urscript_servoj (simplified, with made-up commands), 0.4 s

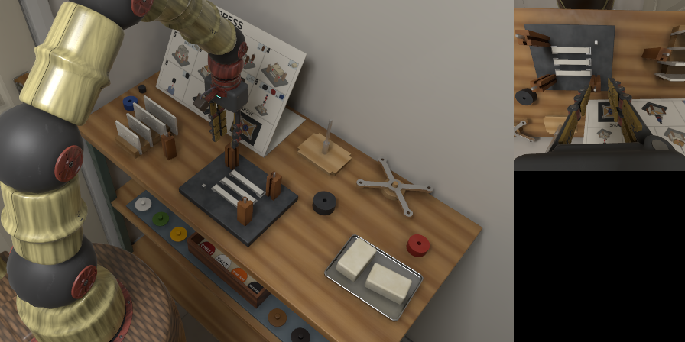R joints -16 14 32 94 0 40 11, 557 150 132, 0 0 -100, -8 100 0, 37. Torso joints 289. Base. Camera -51 -472 1081, 47 41 -78, 68 -73 3
servoj([-0.2776, 0.2453, 0.5613, 1.6353, 0.0011, 0.6950, 0.1963])
rq_move(183)
set_torso([0.289])
set_base([0.000, 0.000, 0.0000])

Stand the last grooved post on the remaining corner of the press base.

servoj([-0.3870, 0.2028, 0.5470, 1.6581, -0.0017, 0.7355, -0.1822])
rq_move(167)
set_base([0.000, 0.000, -0.0002])
